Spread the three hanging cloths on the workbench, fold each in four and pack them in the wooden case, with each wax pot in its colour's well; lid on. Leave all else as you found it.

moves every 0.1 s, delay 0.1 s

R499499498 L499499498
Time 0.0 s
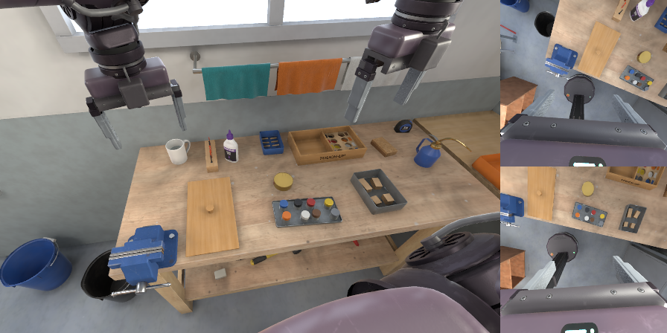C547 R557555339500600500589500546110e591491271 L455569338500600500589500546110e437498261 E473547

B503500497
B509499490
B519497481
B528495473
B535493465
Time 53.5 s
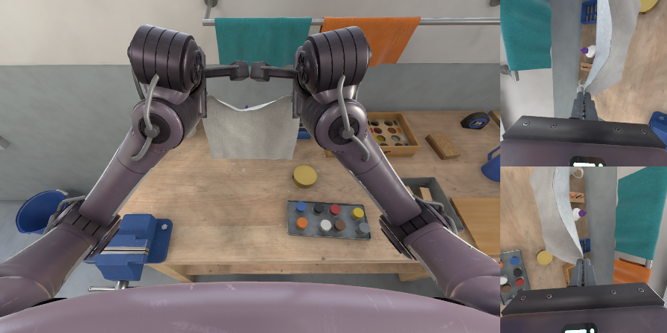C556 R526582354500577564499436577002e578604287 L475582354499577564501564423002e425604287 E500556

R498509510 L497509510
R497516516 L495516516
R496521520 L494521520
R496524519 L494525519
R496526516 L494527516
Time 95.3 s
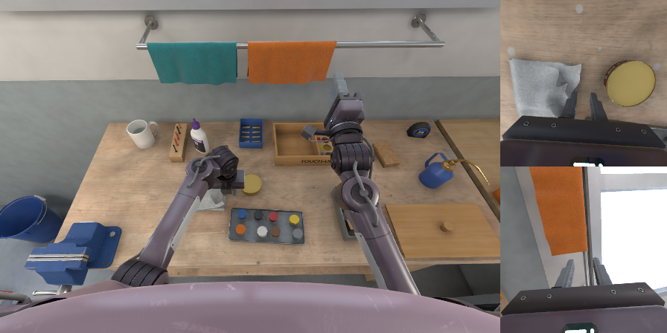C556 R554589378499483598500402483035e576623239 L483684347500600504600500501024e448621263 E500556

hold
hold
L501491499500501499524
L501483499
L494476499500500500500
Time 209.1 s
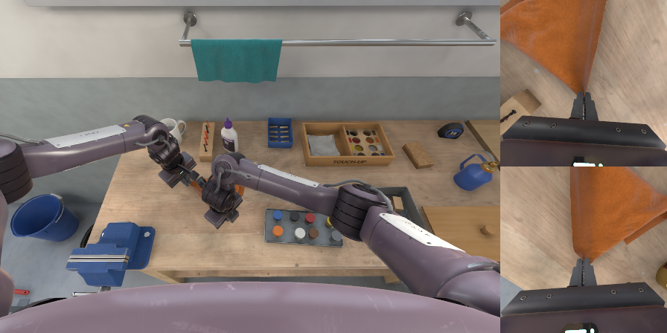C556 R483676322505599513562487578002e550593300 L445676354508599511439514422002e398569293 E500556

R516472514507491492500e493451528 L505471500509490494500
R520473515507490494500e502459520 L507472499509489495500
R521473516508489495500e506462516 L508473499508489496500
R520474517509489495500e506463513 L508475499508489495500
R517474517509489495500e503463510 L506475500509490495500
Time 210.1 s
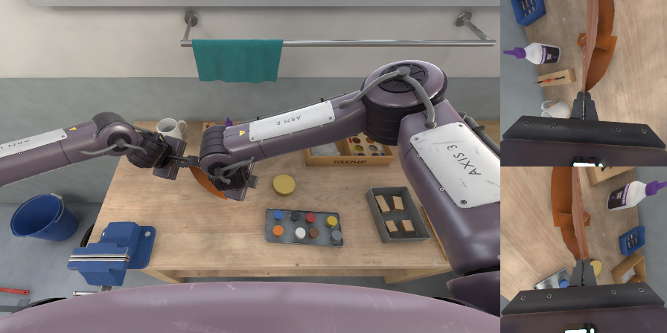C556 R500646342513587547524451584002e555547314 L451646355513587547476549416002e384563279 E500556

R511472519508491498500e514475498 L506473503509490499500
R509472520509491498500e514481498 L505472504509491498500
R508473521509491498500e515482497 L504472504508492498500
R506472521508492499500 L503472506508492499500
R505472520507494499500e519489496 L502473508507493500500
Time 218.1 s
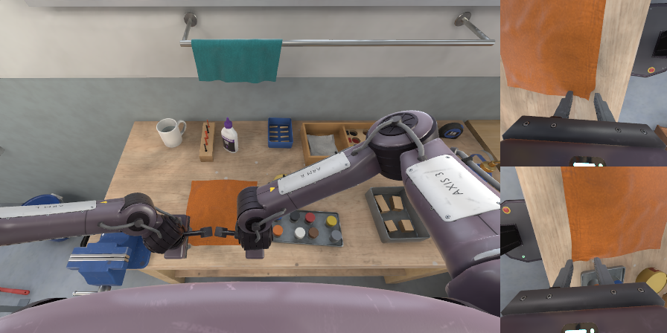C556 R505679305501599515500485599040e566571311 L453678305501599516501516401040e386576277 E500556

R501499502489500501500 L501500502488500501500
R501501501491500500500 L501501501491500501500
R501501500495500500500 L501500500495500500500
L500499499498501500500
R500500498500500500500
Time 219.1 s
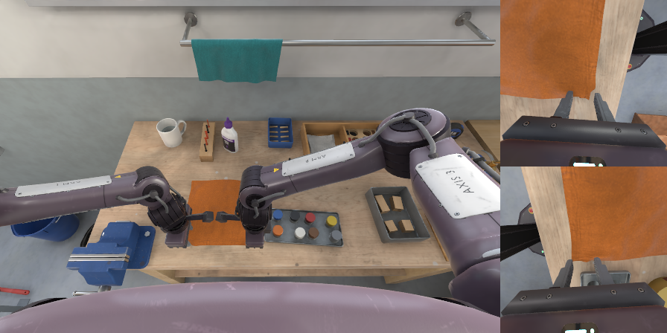C556 R504679305500600502500498600040e567571311 L453679306500600501500501400040e391577282 E500556

R494507494 L509506496
R496509495 L506509497
R498511497 L503511498
R500510499 L502510498
R500507499 L502507499
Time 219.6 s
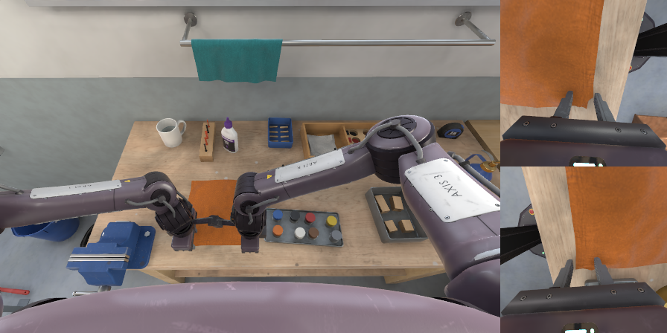C556 R502684304500600502500498600040e564575310 L456684305500600501500501400040e393581283 E500556

hold
R501502499
L501502499500500500500
hold
hold
R501502499499499500495 L501502499500500500495
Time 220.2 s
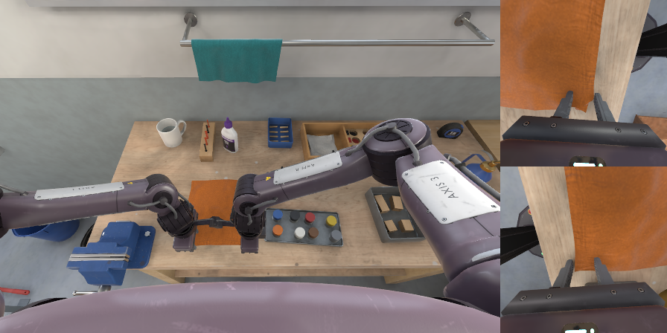C556 R501685304500600502500498600040e563575310 L456685305500600502500502400040e393581283 E500556

hold
hold
hold
R501502498500500501495 L500502498500500500495
R501502498500500501495
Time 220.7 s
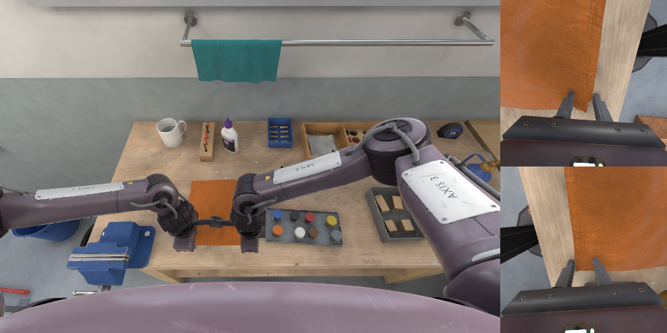C556 R501685304500600502500498600033e564575310 L457685305500600503500503400030e393581283 E500556

R501502498499500500495 L500502497499500500495
R501502497499500500495
L500502498499500500495
R502502497499500500495
R502502498 L500502497500500500495
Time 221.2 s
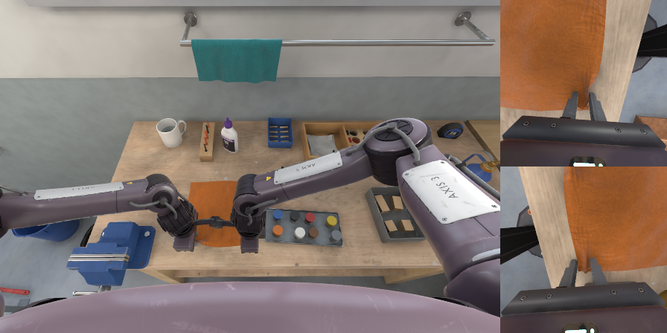C556 R501685304500600502500498600021e564575310 L457685305500600502500502400021e393581283 E500556

R502502498499500500495
L500502497499500501495
R502502498500500500495
L500502498499500500497
R502502498499500500497
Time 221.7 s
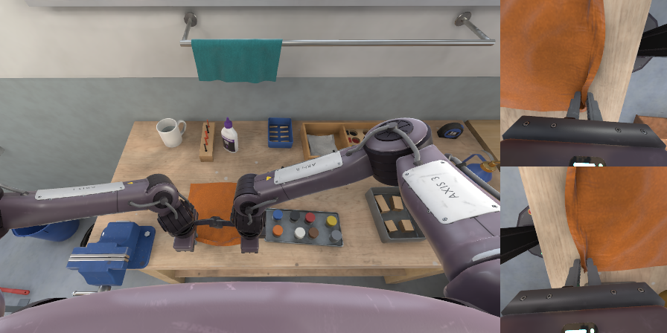C556 R501685304500600502500498600012e564575310 L457685305500600502500502400008e393581283 E500556

L500502497499500500497
R502502498500500500497
hold
R502502498500500500497
L500503498500500500497
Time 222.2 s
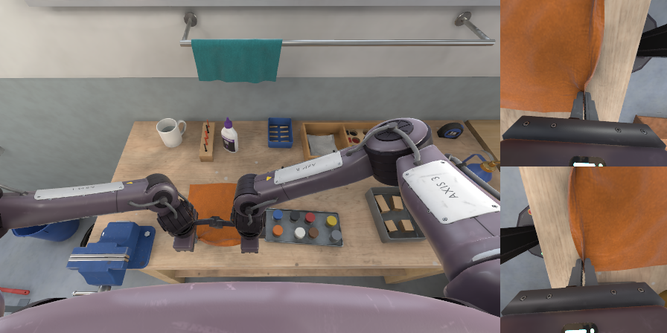C556 R501685304500600502499498600002e564575310 L457685305500600502500502400003e393581283 E500556

hold
hold
L500502498499500501505
R502502498499500500505
L500503498500500500500
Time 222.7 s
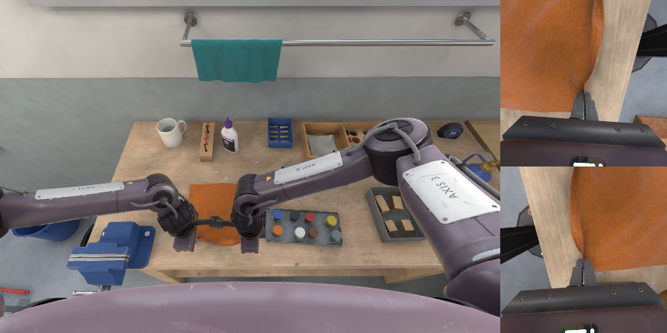C556 R501685304500600502499498600002e564575310 L457685305500600502500502400002e393581283 E500556

hold
hold
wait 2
R501498500 L500498500
R501492502501501500500 L501492502
R501484506e501487504 L501484506501500500500
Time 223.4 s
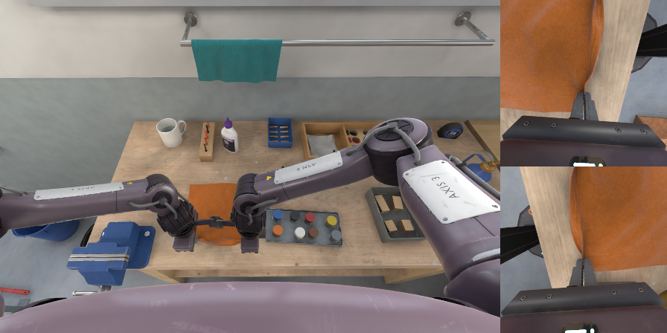C556 R501684304500600502500498600002e564574310 L456684305500600502500502400002e393580283 E500556

R501478508502500500500 L501478508502500500500
R501477510 L501477510503500500500
R501479511502500500500 L501478511e500489506
R501480514502500500500 L501480513502500501500
R501482516502500500500 L501482516502500501500
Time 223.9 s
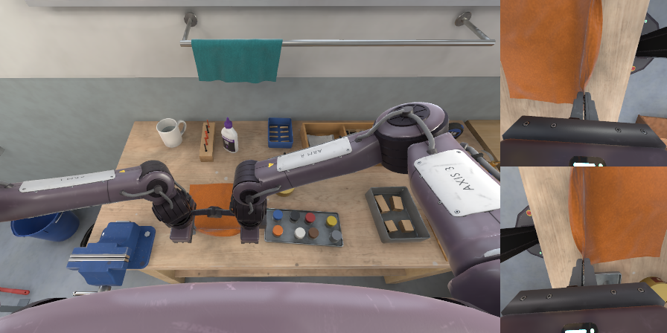C556 R501673310500600505500495600002e566567312 L457673311500600506500506400002e392575285 E500556

R501485519 L501485518
R502488520 L500488520
R501491522 L500491520
R501494522 L501493521
R501498522499500500500 L501498521499500500500
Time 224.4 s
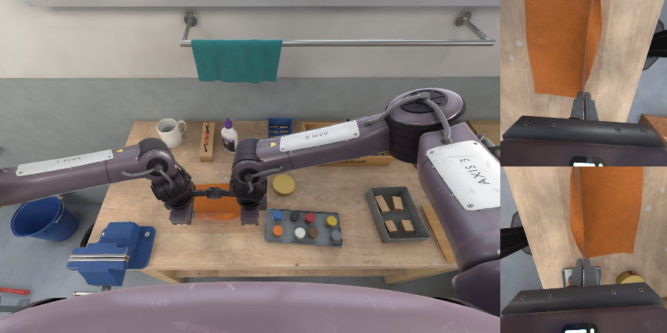C556 R501666322500600506500494600002e567562313 L456666322500600507500507400002e394573288 E500556

R501503522498500500500 L500503521497500500500
R501507521497500500500 L500506521497500500500
R501509520497500500500 L501509520497500500500
R501511519498500500500 L501511519498500500500
R502513518498500500500e485505500 L500512517498500500500
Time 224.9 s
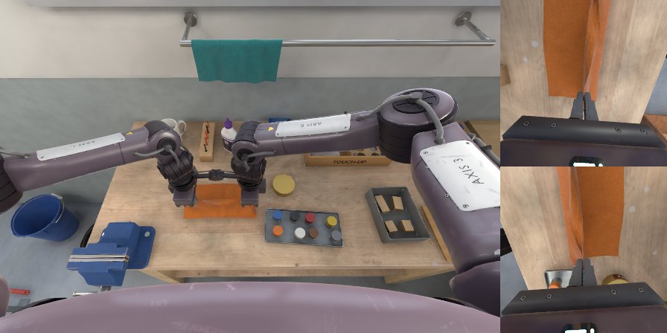C556 R501669334500600501500499600002e562564313 L456670334500600501500501400002e400574293 E500556

R502515516 L500514516
R501515516 L500516515
R501517514 L500518514
R501518513 L501518512
R502515510 L501515509
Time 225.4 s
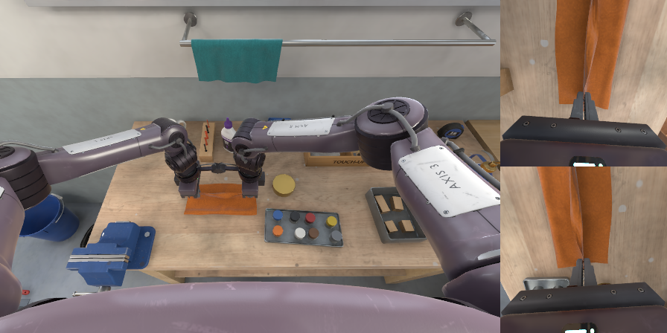C556 R502678343500600500500500600002e555569311 L456679343500600500500500400002e408578297 E500556

R502511506 L501510505e511502506
R501505502 L500504502
hold
hold
hold
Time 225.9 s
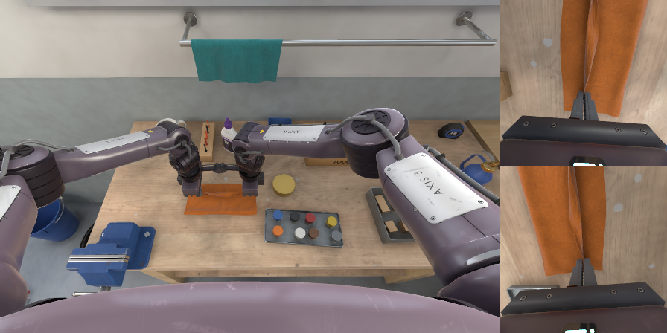C556 R502683346500600500500500600002e553571311 L456682345500600500500500400002e410578298 E500556

R501501499500500501522 L501502499500499500522
R501503499 L501504499
R502502499 L501502500
R501500501 L500500501
R501500504 L499500503
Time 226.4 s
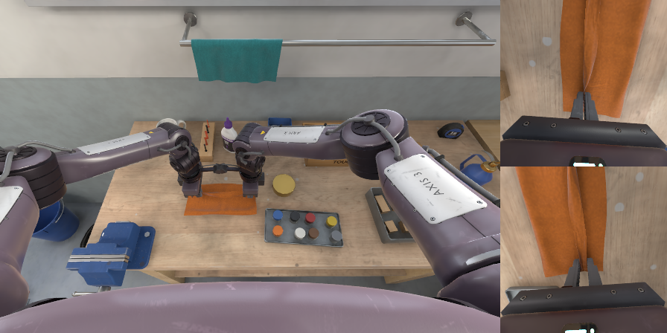C556 R502684346500600500500500600024e553572310 L456684346500600500501500400004e410579298 E500556

R501500505 L498500505
R502500507500499500500 L498499507
R502499508 L498499508
R502499507500500500500 L498499508
R503499507 L498499508
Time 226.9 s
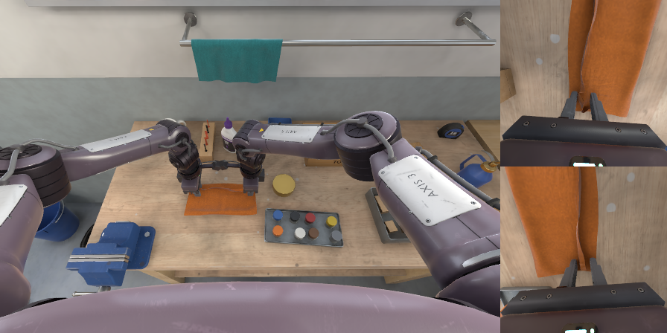C556 R502684350500600500499500600024e549573310 L454684350500600500501500400024e413579299 E500556

R502499507 L498498508
R502498507 L498498507
R502498507 L497498507
R502499507 L497498508
R502499507 L498498508
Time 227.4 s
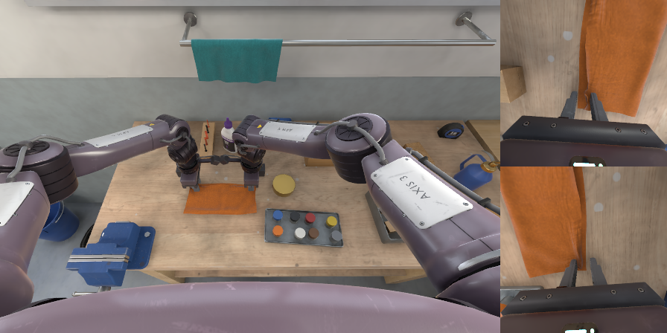C556 R502684355500600500500500600024e545573309 L452684355500600500501500400024e415578301 E500556

R503498507 L498499507
R503498507 L498499507
R502499506 L498498507
R502499505 L498498506
R502498504 L498498505
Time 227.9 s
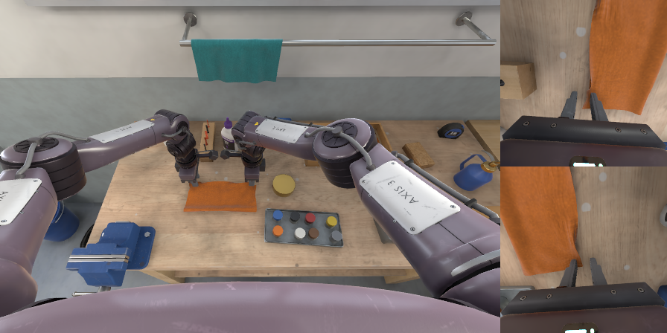C556 R503684360500600500499500600024e540575307 L451684359500600500501500400024e419578302 E500556

hold
hold
hold
hold
hold
R503497496
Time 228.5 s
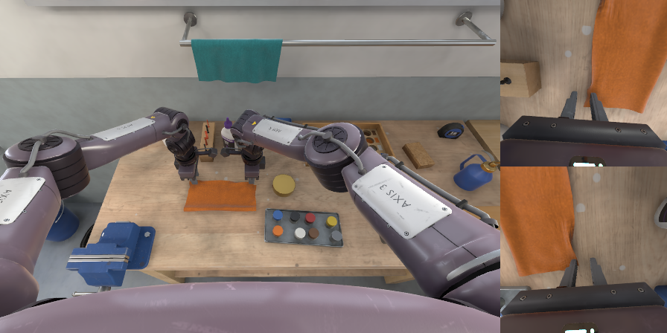C556 R503684361500600500499500600024e538575307 L450683361500600500501500400024e419578303 E500556

R503497495
hold
R502499496
hold
R502499497500500500512 L501499498500500500513
R504493496 L501493497
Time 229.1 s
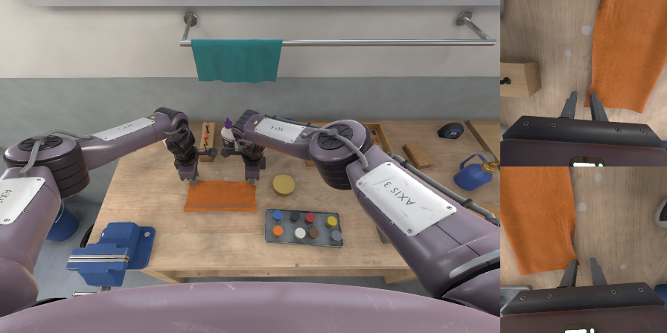C556 R503683361500600500499500600024e540575307 L450684361500600500501500400024e419578303 E500556

R506482495502500500500 L501484496500501501500
R512473496506501500500 L500481496501497501500
R516468498511500500500 L501486494501491500500
R518466501515500500500 L501490493500487500500
R520467502516500500500 L500493492500484500500
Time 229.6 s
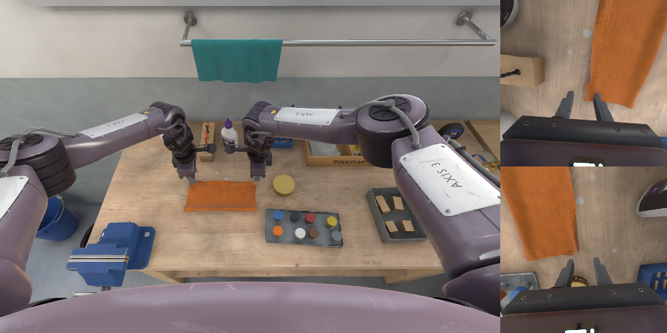C556 R509669361500599516500484599036e562563313 L450677359500600501512501401037e414576301 E500556

R522469502517500500500 L499495493501482499500
R523471502518500500500 L499496492501481499500
R525473502517500500500 L500496492501482500500
R527473502517500500500 L500497492501482500500
R527473503517500500500 L500497492501482500500
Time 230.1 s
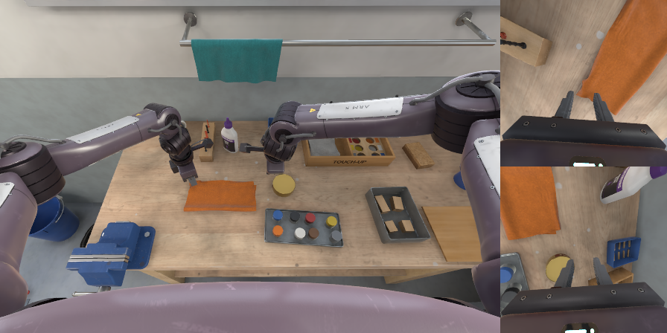C556 R522653363500588547500453588036e584553309 L450675355500600502546502411037e409577298 E500556

R525473502517500500500 L499498492501482500500
R524472502518500500500 L499498493501482499500e497501498
R522470502518500500500 L499499492500482499500
R521469503518499500500 L500499492500482499500
R520468504518499500500e525489481 L500500491500482499500
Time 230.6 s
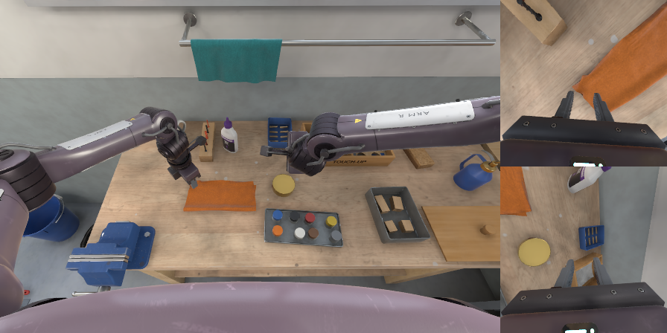C556 R536636365499565576500424565036e600546301 L449674351500600503576502435037e405579295 E500556

R520467505518500500500e525493479 L500500491500483499500
R520466505519500500500e521490481 L500500490500483498500
R519467505518500500500e513485487 L500501490499483498500
R516470505516500500500e503485495 L499501492499485499500
R513473506514500500500e503497496 L499501493500487499500
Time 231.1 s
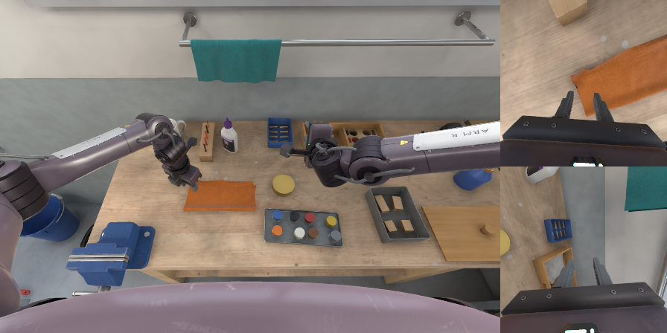C556 R545620368500540592500408540036e610540292 L449675347502600503591500459037e402581292 E500556

R512473506514500500500e507514494 L500502493500487499500
R513470506516499500500e508522495 L500502493500486499500
R515468506517499500500e503519498 L500502493500485499500
R514466506519500500500e499520503 L500503494500484498500
R511464506520500500500e497520503 L500506495500484498500
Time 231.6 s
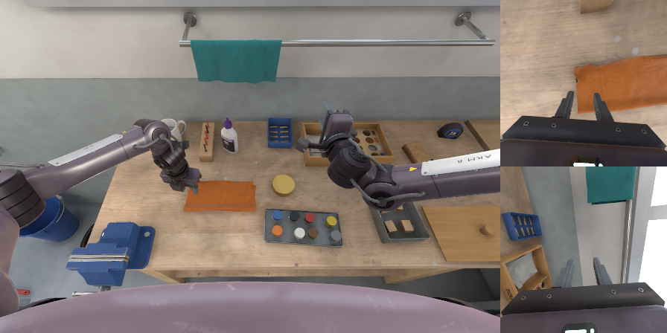C556 R553604372500513599500401513036e613548290 L449677344503600503599497486037e400583289 E500556

R508465506520500500500e499524501 L500510497500487499500
R506467505519500500500e500522498 L500514499500492499500
R504474503515500500500e500519498 L500518499
R501482501510500500500e500514498 L500516499500499500500
L500508498
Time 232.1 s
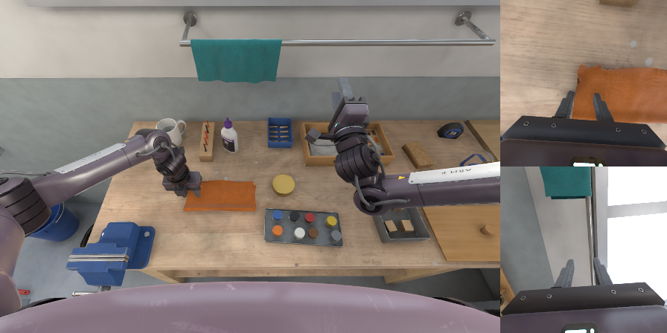C556 R557589374500484599500401484036e614558288 L449685344504600503600496500037e402587288 E500556

hold
R498498499501499500500
hold
hold
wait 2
R498500500
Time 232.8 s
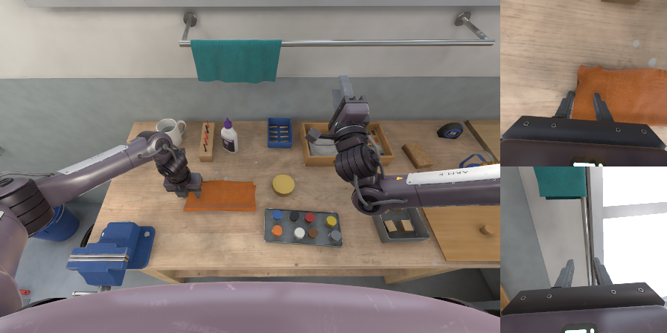C556 R557588375500483599500401483036e614558288 L449685344503600504600497500037e402587288 E500556

R497500500
R497500500
hold
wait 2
L503502498500500499495
L507502498
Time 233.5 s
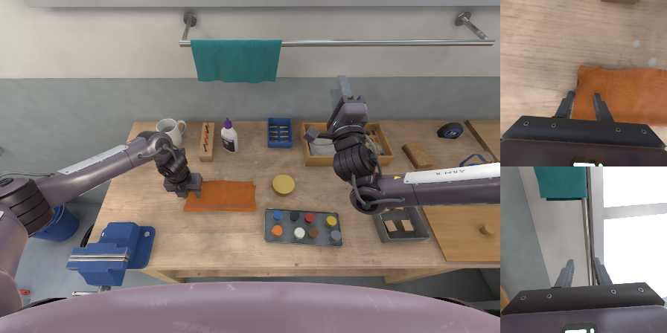C556 R556589375500483599500401483036e614559289 L449685344503600504600497500038e402587288 E500556

L511502498
L514502498500501499500
hold
L506501498500500499495
hold
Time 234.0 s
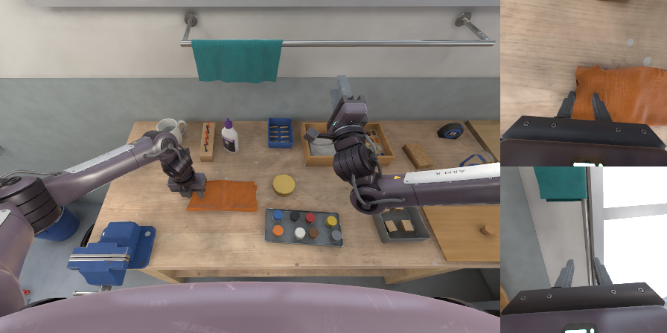C556 R556589375500483599500401483036e614559289 L452685344503600504600497500028e405588290 E500556

L501501499500500499495
hold
L499501499500500500495
hold
L500501498501500500495
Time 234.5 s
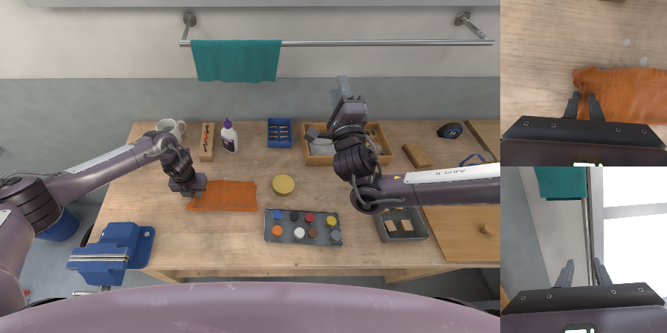C556 R556589375500483599500401483036e614559289 L453685344504600503600496500018e405588290 E500556

hold
L499502498500500500496
hold
L498502498500501501497
hold
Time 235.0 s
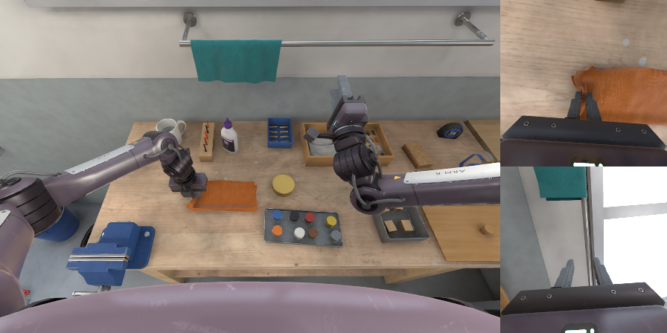C556 R556589375500483599500401483036e614559289 L453685344504600504600496500007e404588289 E500556

L499502498500500500500
hold
L499502498500500500497
L500499498
L501494498500500501500
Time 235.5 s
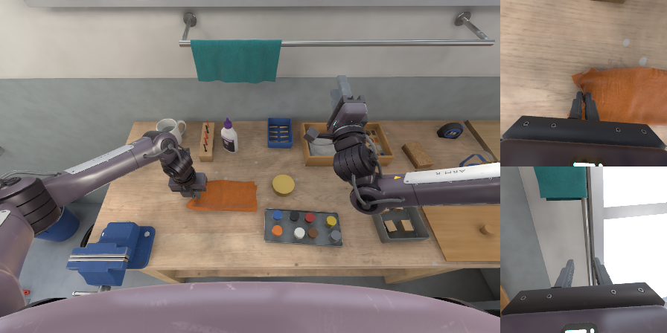C556 R556589375500483599500401483036e614559289 L453685344504600504600496500003e404588289 E500556

L503487499500500502500
L505480498500500502500
L508478498500500502500
L510478499500500502505
L512480499e507491511
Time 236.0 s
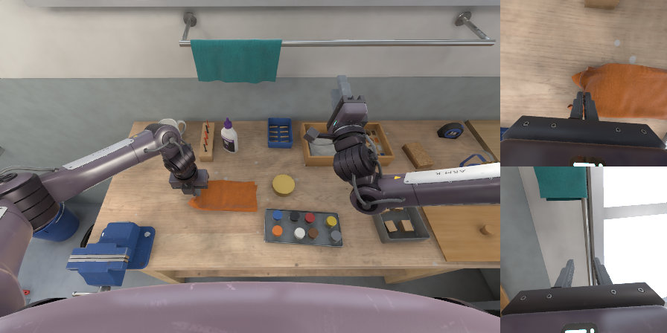C556 R556589375500483599500401483036e614559289 L456676344501600504600499500003e405586291 E500556

L515482498500500501500e508488514
L517484499e510487515
L519487499e512487515
L520489499e514489514
L521492498e516490514
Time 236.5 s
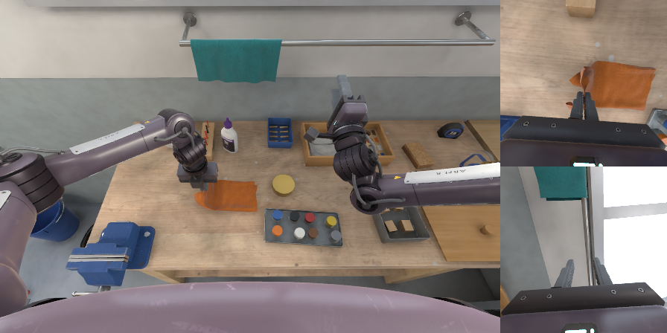C556 R556589375500483599500401483036e614559288 L465668343500600504600500500003e409579298 E500556

L523496498e518491514
L523500499e519492513
L522503499e521496511
L522504499
L521506499
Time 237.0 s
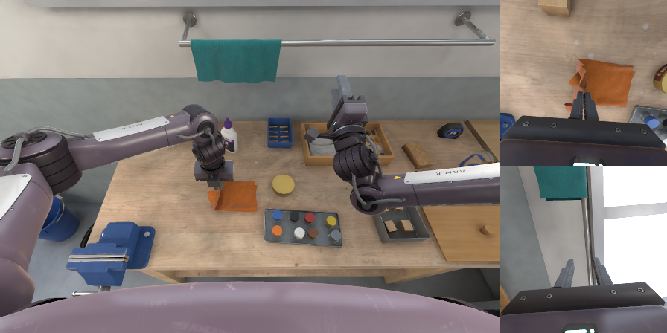C556 R556589375500483599500401483036e613559289 L477667343500600503600500500003e419576304 E500556

L520507499
L520508499
L520510498
L519512498
L518513499
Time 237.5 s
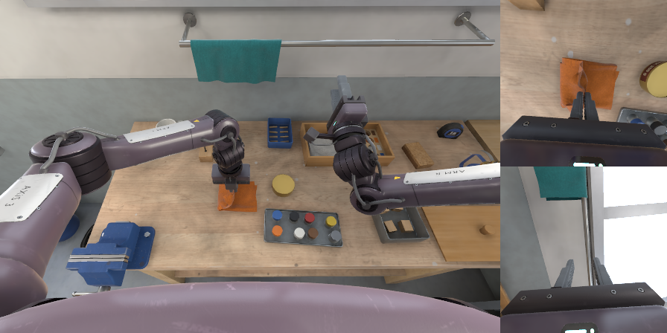C556 R556589375500483599500401483036e613559289 L489673343500600503600500500003e430580306 E500556

L516514499
L515515499
L512514498
L508511498
L504507499
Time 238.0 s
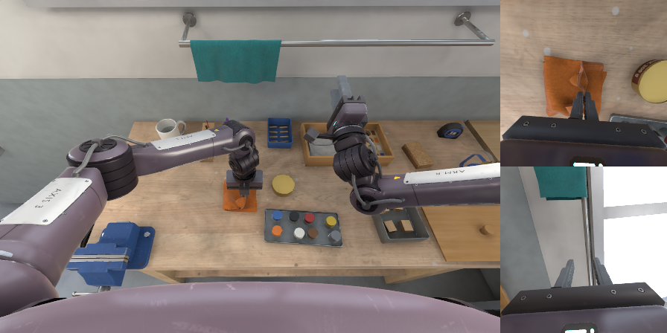C556 R556589375500483599500401483036e613559289 L498681343499600503600501500003e439584306 E500556

hold
hold
hold
hold
hold
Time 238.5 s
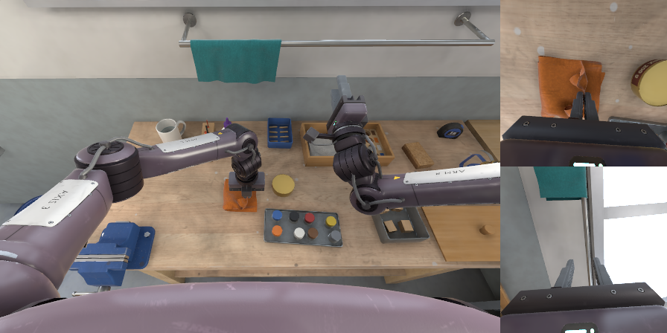C556 R556589375500483599500401483036e613559289 L498682343500600504600500500003e440584305 E500556

L498499500
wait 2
L498500498500500500521
hold
L499501498
hold
L500501499
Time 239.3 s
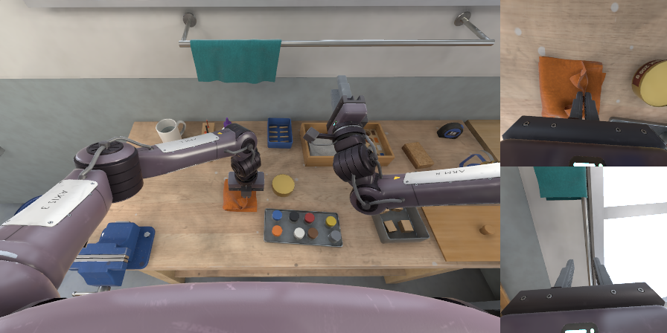C556 R556589375500483599500401483036e613559289 L498683343499600503600501500017e440584305 E500556

L504500498
L507500497
L509499496
L509499496
L509499496
